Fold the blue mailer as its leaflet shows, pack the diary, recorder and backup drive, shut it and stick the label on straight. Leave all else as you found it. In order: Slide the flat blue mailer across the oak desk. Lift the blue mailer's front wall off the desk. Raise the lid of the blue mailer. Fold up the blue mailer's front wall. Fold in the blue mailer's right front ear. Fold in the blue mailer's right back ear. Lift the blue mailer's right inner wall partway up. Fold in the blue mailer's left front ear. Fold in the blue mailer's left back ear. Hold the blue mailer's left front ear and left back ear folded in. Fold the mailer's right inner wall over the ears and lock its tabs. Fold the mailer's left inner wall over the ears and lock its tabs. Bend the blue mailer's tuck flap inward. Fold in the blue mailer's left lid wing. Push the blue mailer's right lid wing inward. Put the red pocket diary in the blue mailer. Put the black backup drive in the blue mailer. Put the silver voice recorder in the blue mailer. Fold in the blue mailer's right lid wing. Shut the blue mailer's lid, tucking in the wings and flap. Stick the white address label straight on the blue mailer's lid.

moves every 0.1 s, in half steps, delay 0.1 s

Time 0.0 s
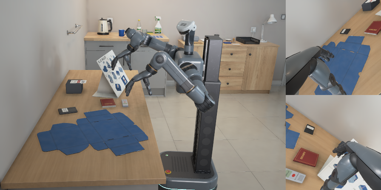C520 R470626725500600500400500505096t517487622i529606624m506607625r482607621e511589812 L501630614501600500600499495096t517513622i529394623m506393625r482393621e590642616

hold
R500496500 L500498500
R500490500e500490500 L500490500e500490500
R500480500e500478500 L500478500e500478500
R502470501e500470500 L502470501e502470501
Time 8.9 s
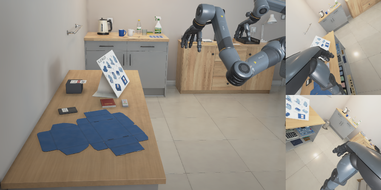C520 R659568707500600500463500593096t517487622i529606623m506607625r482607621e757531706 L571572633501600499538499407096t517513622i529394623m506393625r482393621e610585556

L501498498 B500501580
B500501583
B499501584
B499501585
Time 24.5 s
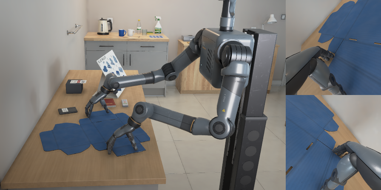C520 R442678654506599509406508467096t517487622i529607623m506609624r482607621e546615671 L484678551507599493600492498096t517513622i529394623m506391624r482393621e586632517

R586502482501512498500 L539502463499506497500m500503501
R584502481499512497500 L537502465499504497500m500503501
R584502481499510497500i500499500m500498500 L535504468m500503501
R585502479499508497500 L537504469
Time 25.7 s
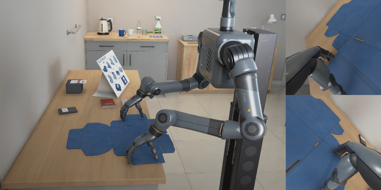C520 R493678642506599508403508478096t517487622i529606623m506607625r482607621e596629678 L507678532507600493600493494096t517513622i529393623m506394625r482393621e612626503

R547504490e536492507 L525502488
R529504495 L516504494m500500501
R514504500m500498500 L509504497m500501500
R507500500 L506500499
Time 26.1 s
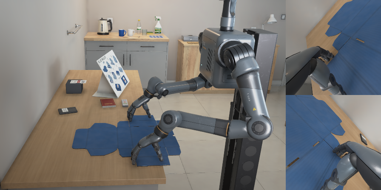C520 R504678640507599508403508478096t517487622i529606623m506607625r482607621e605628679 L512678529507600493600493494096t517513622i529394624m506392625r482393621e617623501

R501490498 L500490500
R496478495 L493478500501502498500
R497464483497492501500m500500501 L483464511504510501500i500499500m500499500
R501460469494484501500m500502500 L480460523509516501500
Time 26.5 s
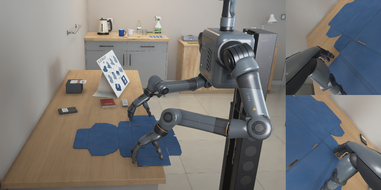C520 R504675639508599508403509477096t517487622i529606623m506605625r482607621e605627679 L512675530507600493599492493096t517513622i529395624m506394625r482393621e617623501

R509464453492476502500 L476466537512524503500
R516470439488470504500 L470472545515530503500
R518474433486466503500 L469474551517532504500
R516476439487468501500 L470476550517532504500
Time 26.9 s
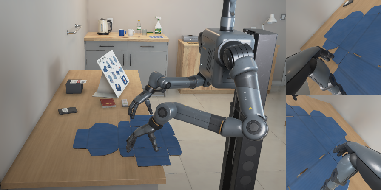C520 R506668630505600503408505461096t517487622i529606623m506607625r482607621e603627681 L507669537505600500597495476096t517513622i529395624m506393625r482393621e611622496

R513480451489476502500 L471476548517532504500
R509488468492484502500 L474478543517528504500
R507494483 L481484533512520503500
R502498494 L490492520506512502500
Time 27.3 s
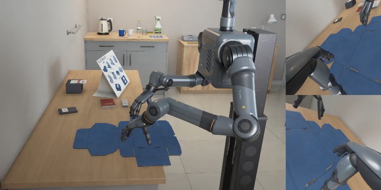C520 R509664618503600496417500444096t517487622i529606623m506607625r482607621e600626683 L500663548504599512588503453096t517513622i529395624m506393625r482393621e601620492

L495496508
L499498502502502501500
R500500500500498500500
hold
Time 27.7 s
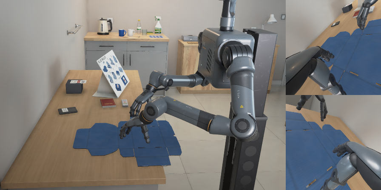C520 R509664618503600496417500444096t517487622i529606623m506607625r482607621e600626683 L499662550504599514586504449096t517513622i529395624m506393625r482393621e598620492

R500500500500500500500 L500500500
B499500499
B490500489
B475501472
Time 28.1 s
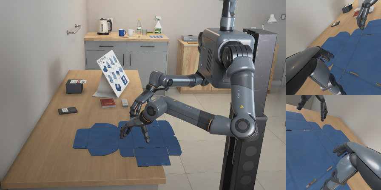C520 R509664618504600496417501444096t517487622i529606623m506607625r482607621e600626683 L499663550504599514586504449096t517513622i529395624m506393625r482393621e598620492

R508496503 L506496502 B462502456
L511492505 B456502450
B460502457
R498500499 B473501470
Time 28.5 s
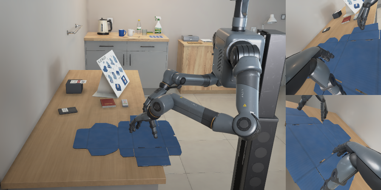C520 R530663632503600495411500455096t517487622i529606623m506607625r482607621e625626684 L512662566505599513579504438096t517513622i529395624m506393625r482393621e601620494

L491506496 B489500490
R485506497 L486508496
hold
hold
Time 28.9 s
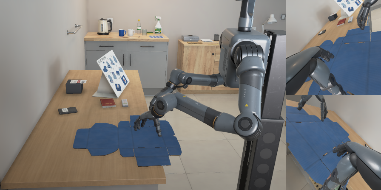C520 R535664634503600495409500458096t517487622i529606623m506607625r482607621e637626684 L514663569506599513577504436096t517513622i529395624m506393625r482393621e603620495

hold
hold
hold
hold
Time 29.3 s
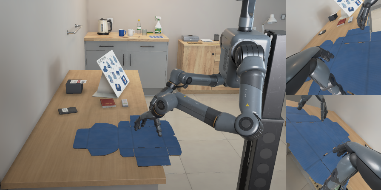C520 R536663634503600495409500458096t517487622i529606623m506607625r482607621e636626684 L515662569505599513577504436096t517513622i529395624m506393625r482393621e603620495

hold
hold
R507500500499494502500 L497500501500502500500
R510500499497488501500 L492502502503504499500
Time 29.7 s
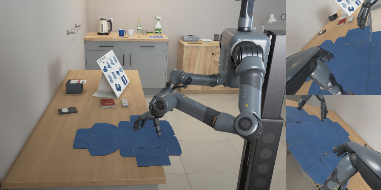C520 R536664634503600495410500457096t517487622i529606623m506607625r482607621e636626684 L515662569506599513576504436096t517513622i529395624m506393625r482393621e603620495

R516502498494480501500 L482504505505508496500
R520504499492472502500 L475506505506510494500
R523506498491468503500 L471506507509512494500
R523506498490466505500 L470504506509512494500
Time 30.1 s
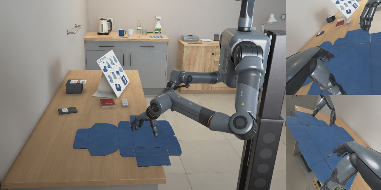C520 R539664634502600491418497442096t517487622i529606623m506607625r482607621e637622689 L511664570510598516572504431096t517513622i529395624m506393625r482393621e598619495

R524508496491466503500 L471504505508514495500
R522508495491464503500 L472504506508514495500
R520508494491464503500 L471506507509512494500
R519508496489466502500 L470506506509512494500
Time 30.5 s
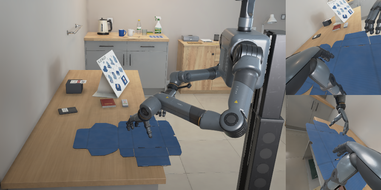C520 R544666633502599485434491425096t517487622i529606623m506607625r482607621e637616698 L506664571515597520566506425096t517513622i529395624m506393625r482393621e589617496

R517508497489466502500 L471506505508512495500
R515508495491464503500 L471504505508512495500
R514508493491464503500 L471506505509514494500
R514508490491466503500 L471504505509514494500
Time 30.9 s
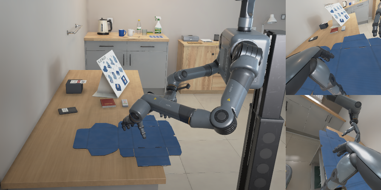C520 R548668631505598479456483412096t517487622i529606623m506607625r482607621e632611704 L499666573521595525559508419096t517513622i529395624m506393625r482393621e581616500

R515512491489468502500 L471506505508512495500
R518516490488470504500 L472506506508512495500
R529524488481478507500 L472506506508512495500
R542534487475486510500 L472504506508512495500
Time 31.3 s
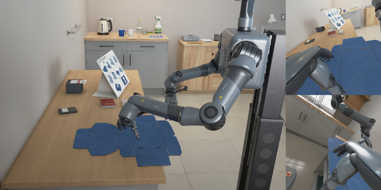C520 R552670629507595471482472406096t517487622i529606623m506607625r482607621e627611704 L492667574529591529550511414096t517513622i529395624m506393625r482393621e572615506

R552544486471494512500 L472504506507512493500
R553550485470500514500 L472504506509514494500
R545558482476508515500 L477514506507512497500
R538566479483516515500 L481524507504508498500
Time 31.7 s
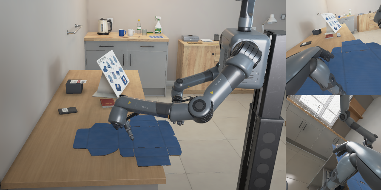C520 R563680625500587451488451414096t517487622i529606623m506607625r482607621e636615699 L487668575536588531541515410096t517513622i529395624m506393625r482393621e561611514

R525572476491524513500 L491532506
R515576474497530512500 L497538505501502498500
R505574474500530512500 L499538502
R494564477501526510500 L499530502
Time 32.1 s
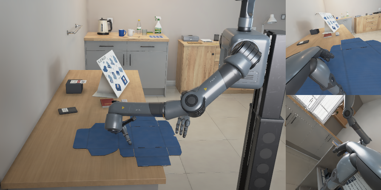C520 R567694619484583446480444420096t517487622i529606623m506607625r482607621e647620688 L485675577538587532539516409096t517513622i529395624m506393625r482393621e555609523

R475542479500518507500 L498522499
R463524483501510503500 L502524497
R463508488502504501500
R472502491 Lt496497501
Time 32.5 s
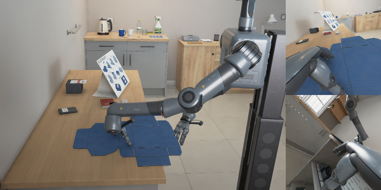C520 R561704615472581449472442423096t517487622i529606623m506607625r482607621e647625678 L484677577538588530539514409096t521515621i529395624m506393625r482393621e553607527

R486500496 Lt494496501
Lt493496501
Lt492495501
Lt492495501
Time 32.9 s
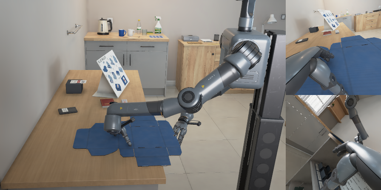C520 R559704614471582450472443423096t517487622i529606623m506607625r482607621e644627678 L484678577538588529539513409096t520515621i529395624m506393625r482393621e552607527

Lt492495501
Lt491494501
R497500501
R496500499 Lt490494501
hold
Lt490493501
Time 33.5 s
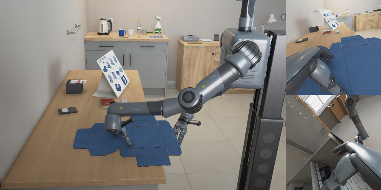C520 R559704614471582450472443423096t517487622i529606623m506607625r482607621e644627678 L484677577539588529539513409096t519514621i529395624m506393625r482393621e553607527

Lt489493501
hold
R496496499 Lt489493501
R496486499 Lt488492501
R496468499
